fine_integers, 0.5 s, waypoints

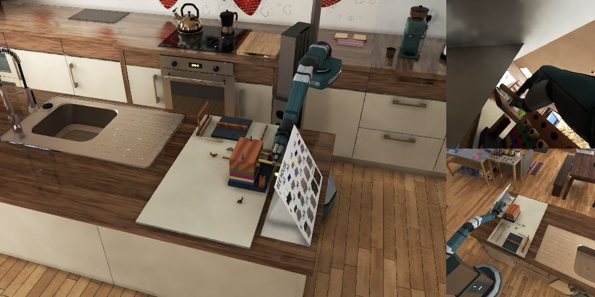R 220 -871 143, 7 -81 -59, 19 -57 80, 0, tips 15 36 124, 17 58 125, 7 45 63. Base. Camera 800 -2129 1227, -45 67 -59, 84 54 -2
22048,-87089,14252,21856,2516,-379,39,1531,3620,12436,1675,5808,12520,660,4510,6264,0,0,0

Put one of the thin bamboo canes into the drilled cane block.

21231,-87321,14348,21850,2290,-221,0,1831,4620,12136,1727,4878,12182,657,4510,6253,0,0,-2
